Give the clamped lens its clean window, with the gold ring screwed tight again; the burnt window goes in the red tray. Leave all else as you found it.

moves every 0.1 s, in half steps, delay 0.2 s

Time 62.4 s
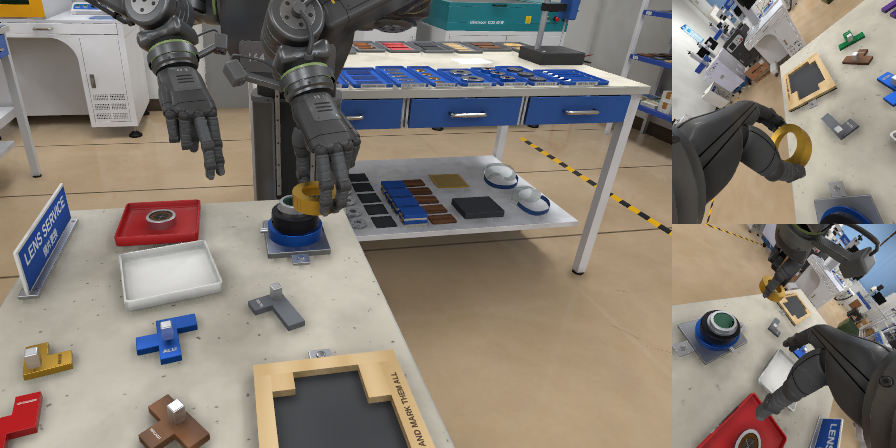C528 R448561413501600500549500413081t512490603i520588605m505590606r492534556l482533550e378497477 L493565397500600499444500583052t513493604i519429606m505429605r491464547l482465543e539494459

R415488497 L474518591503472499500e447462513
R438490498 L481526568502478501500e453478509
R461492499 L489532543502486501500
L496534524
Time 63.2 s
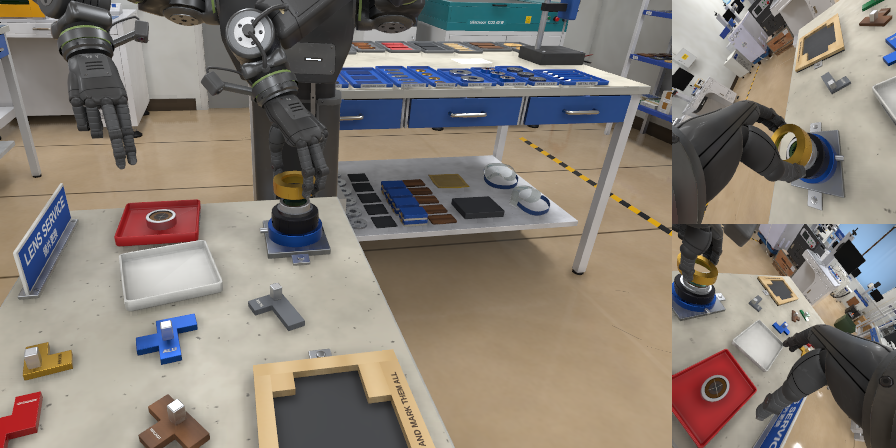C528 R429559412501600500548500412081t512490603i520588605m505590606r492534556l482533550e367499486 L487572416500600500429500570052t513493604i519429606m505429605r491464547l482465543e528489461

hold
hold
Lt501475497m501512499
hold
R504498502 L504500500
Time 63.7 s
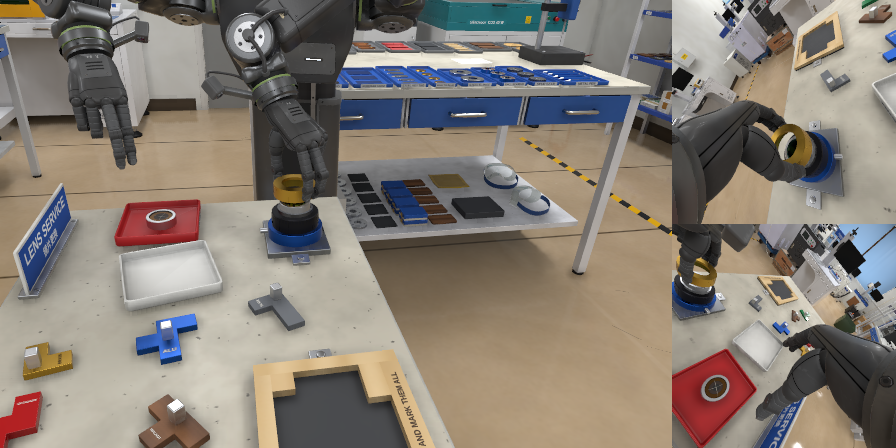C528 R429559412501600500548500412081t512490603i520588605m505590606r492534556l482533550e367499486 L487573416500600500429500570052t513493604i519429606m505429605r491464547l482465543e528489461

hold
hold
hold
hold
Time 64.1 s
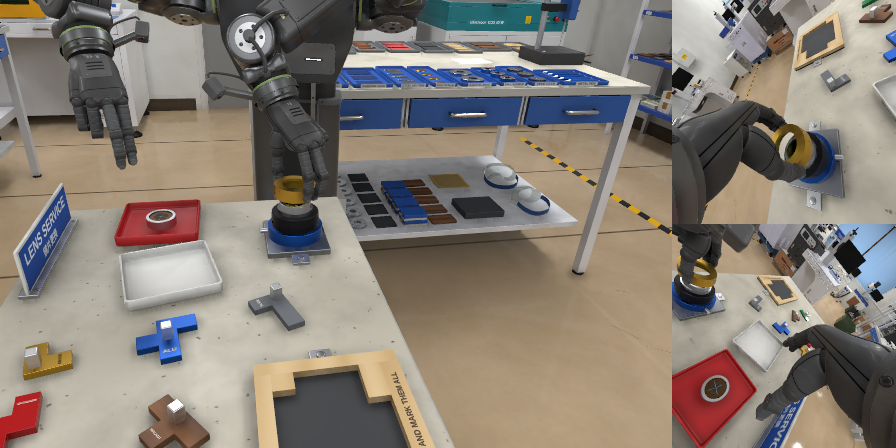C528 R429559412501600500548500412081t512490603i520588605m505590606r492534556l482533550e367499486 L487573416500600500429500570052t513493605i520429606m506429606r491464547l482465543e529489461

L501508503
L500520504
L500526504
L501526503
hold
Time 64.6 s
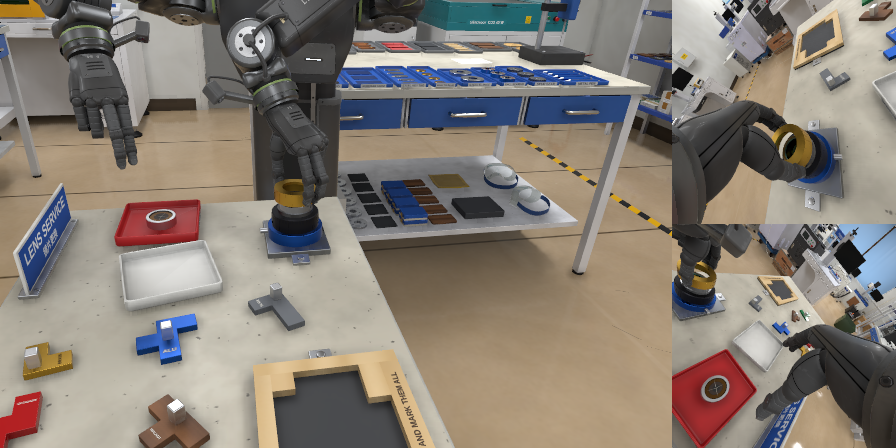C528 R429559412501600500548500412081t512490603i520588605m505590606r492534556l482533550e367499486 L487576416500600500429500570052t513493605i520429606m506429606r491464547l482465543e528491460

hold
L501500503
L501500503
hold
hold
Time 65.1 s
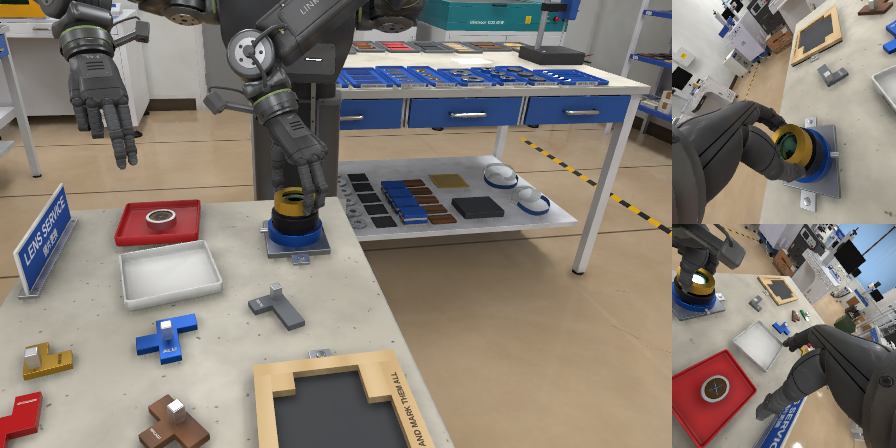C528 R429559412501600500548500412081t512490603i520588605m505590606r492534556l482533550e367499486 L487578416500600500429500570052t513493605i520429606m506429606r491464547l482465543e528492460

hold
L501500503500506500500
L501500503500518500500
L501500503500544500500
L501500503500570500500t502475496m499512498e563506500
L501500503500598500500e601520501
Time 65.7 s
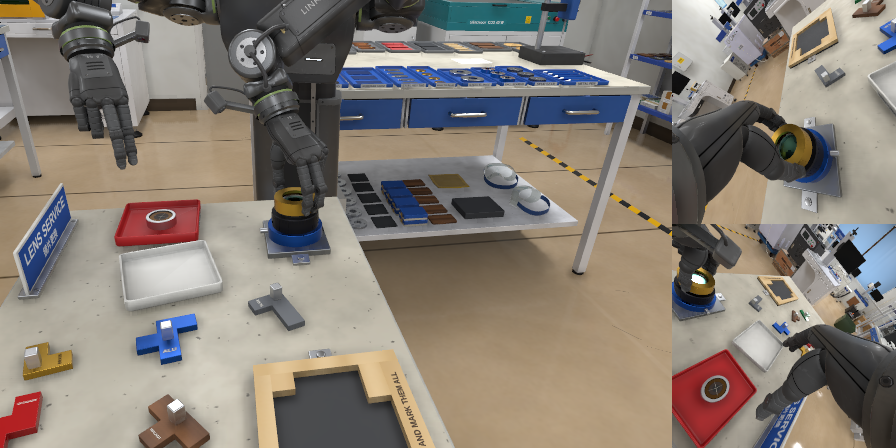C528 R429559412501600500548500412081t512490603i520588605m505590606r492534556l482533550e367499486 L487578416500600500436500577052t513493605i520429606m506428606r491464547l482465543e529491460

L501500503499618502500e628542503
L504500502499628502500
L503500503499632502500e623544520
L503500503500632500500
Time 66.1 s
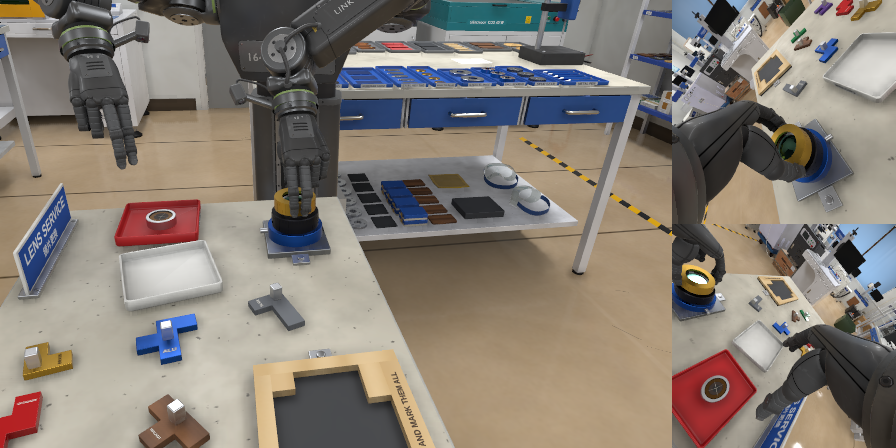C528 R430559412501600500548500412081t512490603i520588605m505590606r492534556l482533550e367499486 L487578416500600500494500600052t513493605i519429606m505429606r491464547l482465543e548496461

L503500503502632501500e578532521
L503500503501620503500
L502500501500606504500
L500500500498598504500
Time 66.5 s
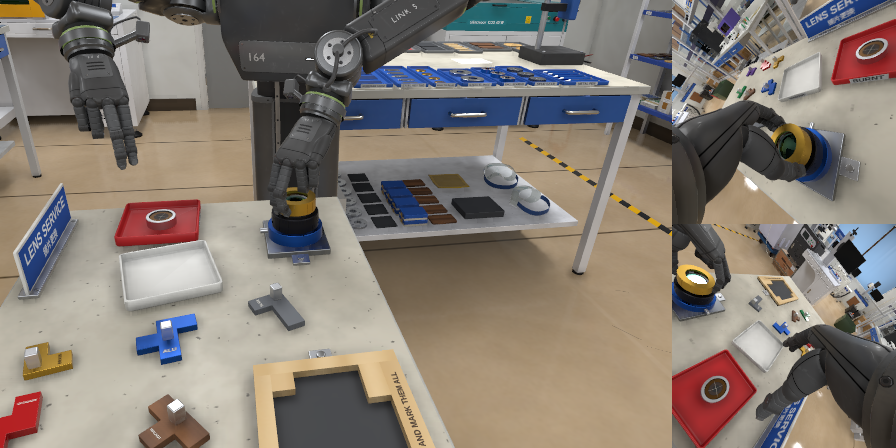C528 R429559412501600500548500412081t512490603i520588605m505590606r492534556l482533550e367499486 L487578416502600501565498576052t513492605i519428605m504428606r491464547l482465543e562500464

L500498500499602502500
L500498500502612501500
L502500501502622501500e469596474
L501498503501628503500
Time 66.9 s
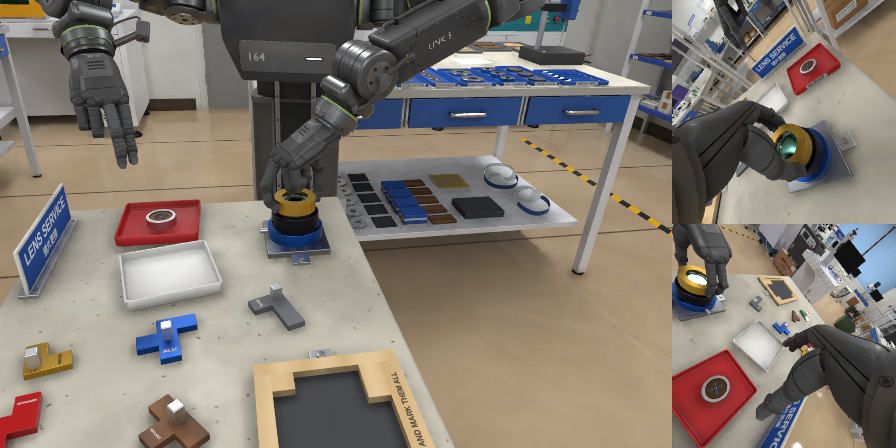C528 R430559412501600500548500412081t512490603i520588605m505590606r492534556l482533550e367499486 L487578416502600500596498526052t515493605i519428606m505428606r491464547l482465543e566513464

L501498503501622503500t498476496e417546464
L500498504503608503500t498481497i500511499m501510498
L500498504502580501500t499493500i500504500m500504500e421500472
L501498503503552499500t501500500i500499500m500499500e439488481
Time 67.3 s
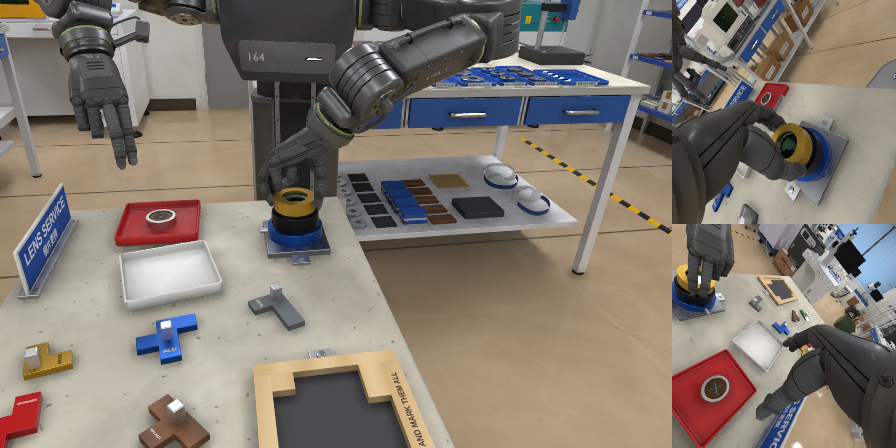C528 R429559412501600500548500412081t512490603i520588605m505590606r492534556l482533550e367499486 L487578416500600499590500457052t514493605i519428606m505428606r491464547l482465543e555522458

L501498503501520498500t502501500i499498500
L501498503501494498500t501501500i500498500m500498500
L501498503500462500500t500501500i500498500m500498500
L501498503500434500500t500505500i500495500m500495500r500500501l500500501
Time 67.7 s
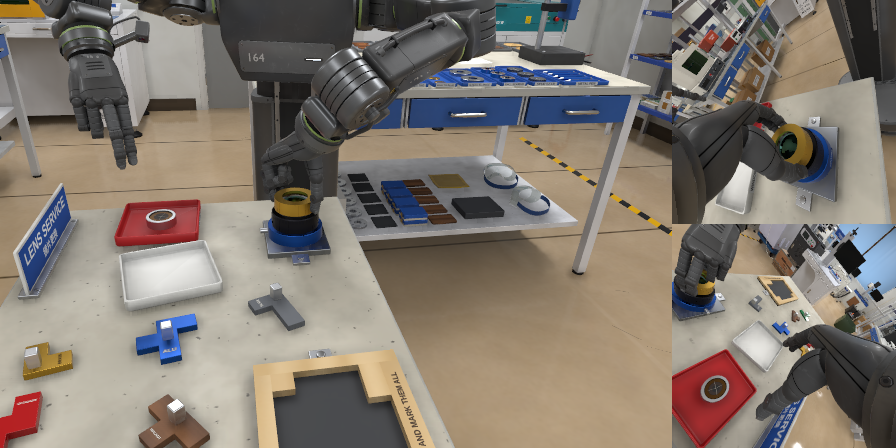C528 R429559412501600500548500412081t512490603i520588605m505590606r492534556l482533550e367499486 L487578416500600500580500440057t515495605i519426606m505427606r491464547l482465543e549521456

L501498503498404499500t499504500i500497500m500496500r500501503l501502502
L503498503498384499500t498503500r500502505l501502503e579454534
L501498503499374502500r500501503l501502503
L500498504499374502500t499500500r500499503l500500504e524396527
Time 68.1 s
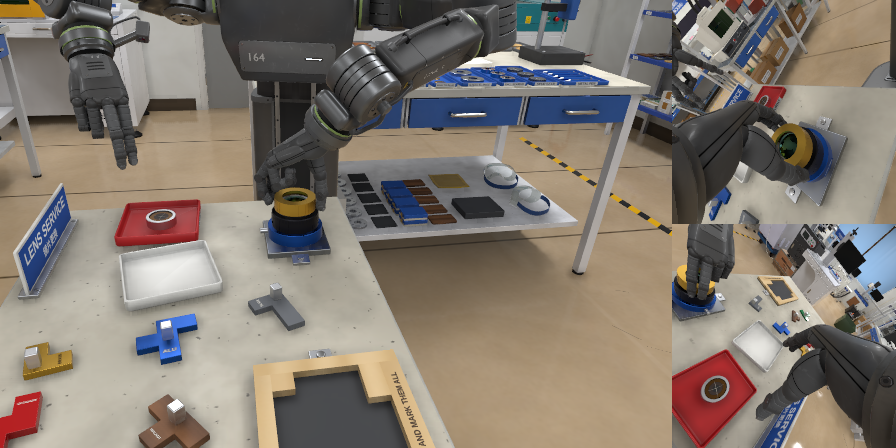C528 R430559412501600500548500412081t512490603i520588605m505590606r492534556l482533550e367499486 L487578416502600500599498484064t514499605i519423606m505422606r491465550l482467545e560517460

L498498504498394504500r500500502l500500503
L498496504498420504500
L498496504498440504500m501500500r500500501l500500502
L501498503501448503500r500500501e410396508
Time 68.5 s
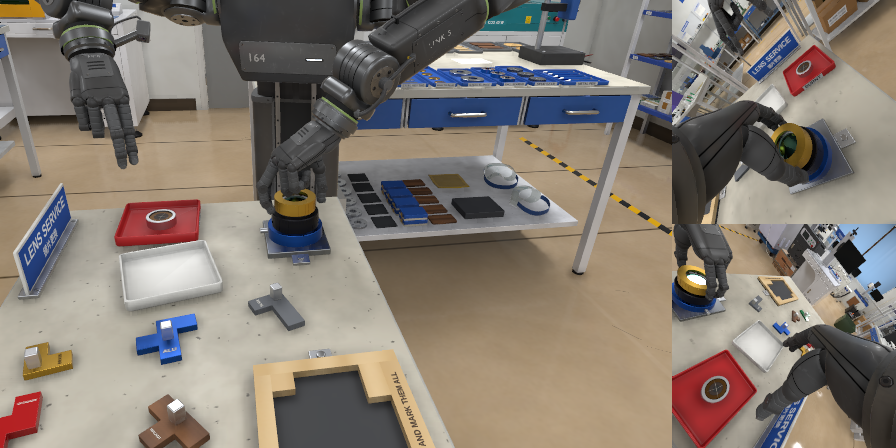C528 R430559412501600500548500412081t512490603i520588605m505590606r492534556l482533550e367499486 L487578416501600500588499547065t513500605i519423606m505422606r491465553l482467549e561499464

L503498503502450501500e425424508
L502500505503442499500e481486499
L500500506501416498500r500501501e538560485
L501498498497388501500e545590475
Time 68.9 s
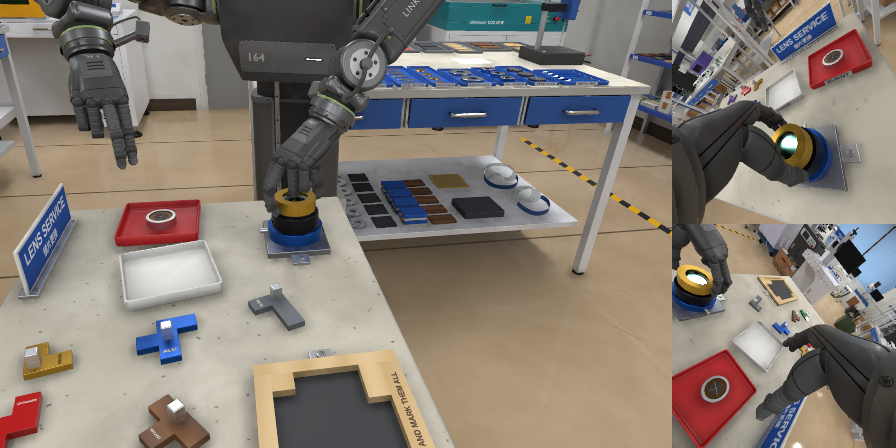C528 R429559412501600500548500412081t512490603i520588605m505590606r492534556l482533550e367499486 L487578416501600501570499571065t513500605i519423606m506422606r491465554l482467550e550486466

L505494493495370502500
L502494494495366502500
L499496502498366499500e408508471
L497498503498372499500e393498476
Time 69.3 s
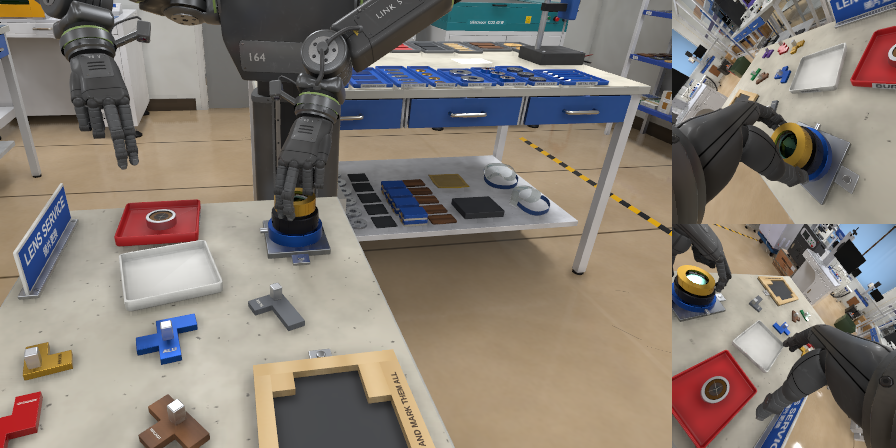C528 R430559412500600500548500412081t512490603i520588605m505590606r492534556l482533550e367499486 L487578416499600500499500600065t513500605i519423606m506422606r491466555l482467550e553498461

L498498504499382497500e387484486
L500498504501402498500t499496500i501503500m500504500e398482495
L503498503501432498500t499490500i501509500m500510500
L501498503500458500500t500489500i500511500m500512500e449488503
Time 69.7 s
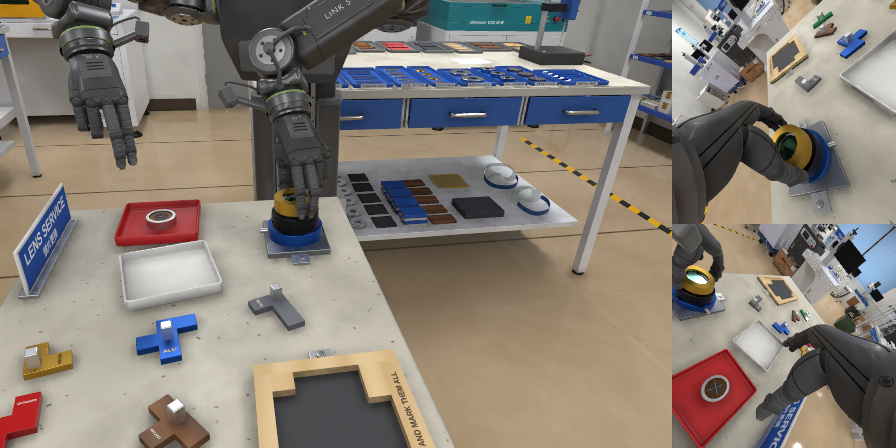C528 R429559412501600500548500412081t512490603i520588605m505590606r492534556l482533550e367499486 L487578416500600500438500578061t513498605i520424606m506424606r491466555l482467550e536496458

Lt500489500i500510500m500504500
Lt501494500i499501500m500503499l501500499
Lt502484499i499505500m499507498r500500498l501500498
Lt503475497i498510499m499512497
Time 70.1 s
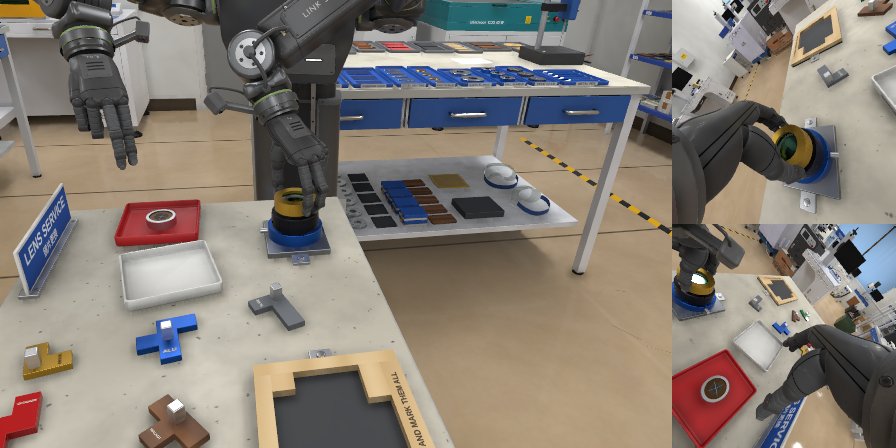C528 R429559412501600500548500412081t512490603i520588605m505590606r492534556l482533550e367499486 L487578416500600500428500570054t512494605i521428606m506428606r491466555l482467550e529494459

Lt503476497r500500498l501500498
L503498503500502500500t503475496i499513499m500514497r500500498l501500498
L503498503500508500500r500500498
L501498503500524500500r500500498l500500498
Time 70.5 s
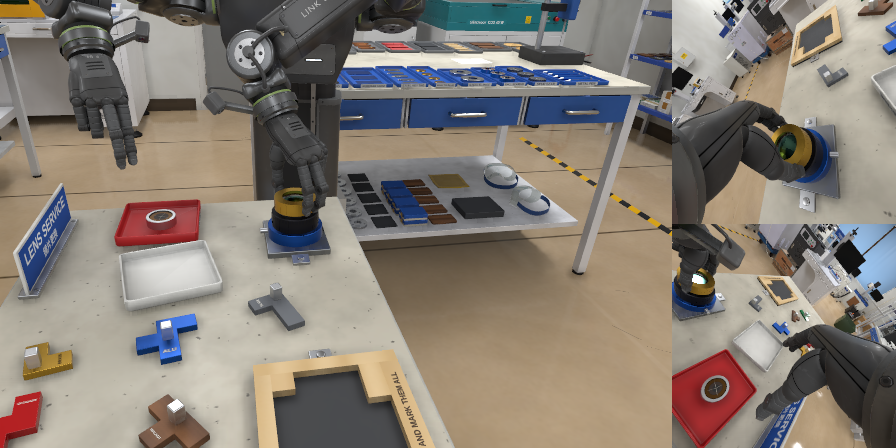C528 R429559412501600500548500412081t512490603i520588605m505590606r492534556l482533550e367499486 L487578416500600500429500570052t513493605i520428605m505428605r492466552l483467547e529494459

L502498501500552500500
L502498501500580500500t501476496i498513499r500500498l500500498e566502503
L502498501500606500500
L501498503500620500500e615524510
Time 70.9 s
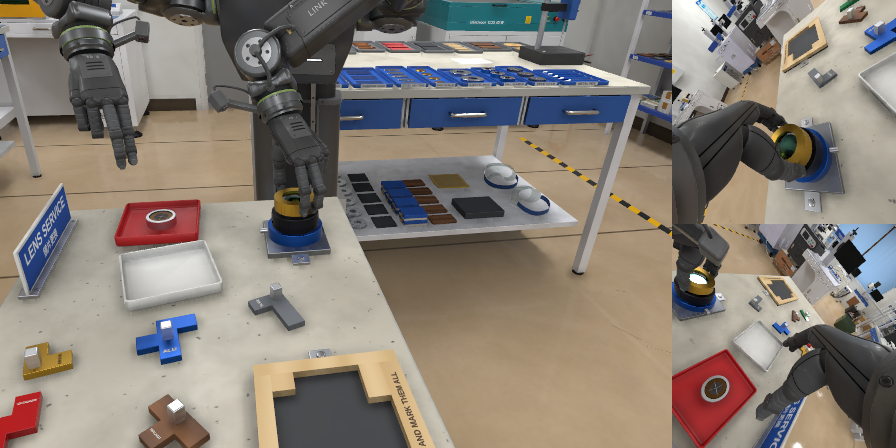C528 R429559412501600500548500412081t512490603i520588605m505590606r492534556l482533550e367499486 L487578416500600500448500586052t513493605i520428606m504428605r492466551l482467546e535493460

L501498503500630500500t500475496r500499498l500499498e623538516
L501498503499632502500
L503500503499632502500e597542522
L503500503501628503500
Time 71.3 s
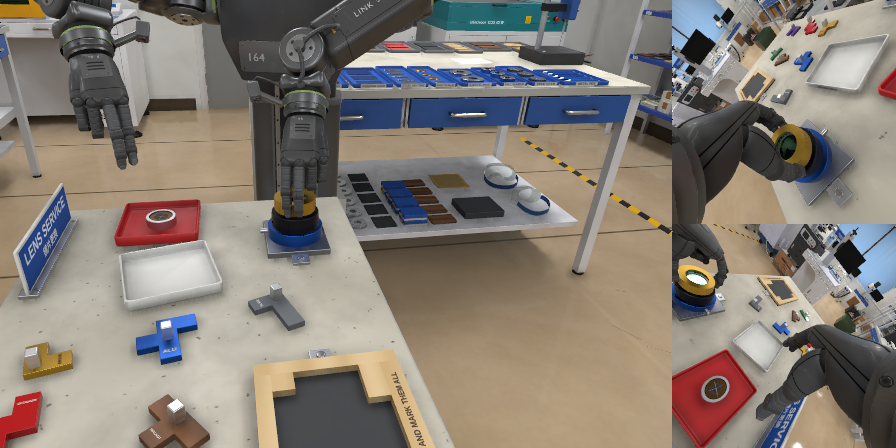C528 R430559412501600500548500412081t512490603i520588605m505590606r492534556l482533550e367499486 L487578416501600501519499598052t513493605i520429605m504429605r492466548l482466544e554497462

L503500503501616503500m501513498r500499499l500499499
L502498501499602502500
L500498500499596502500
L502498501499604502500
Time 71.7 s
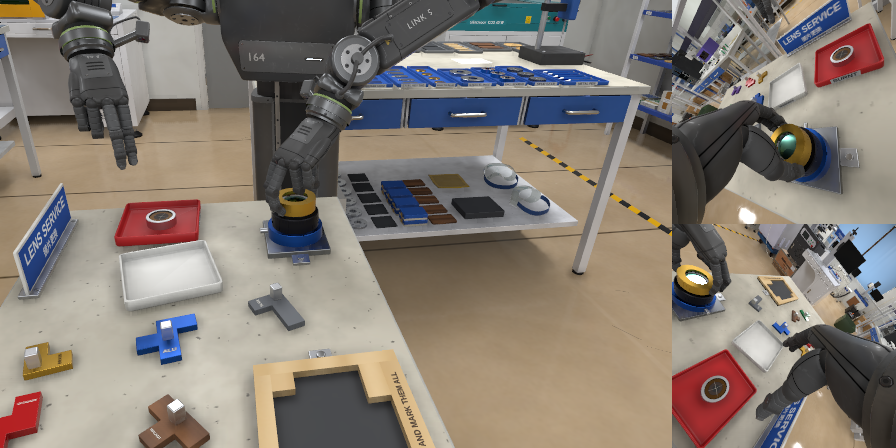C528 R429559412501600500548500412081t512490603i520588605m505590606r492534556l482533550e367499486 L487578416501600500579499562052t512492605i520428605m505428605r492465547l482465543e563501465

L502498501501614503500
L502498501503626503500e461590473
L501498503504628502500
L500498504504618502500
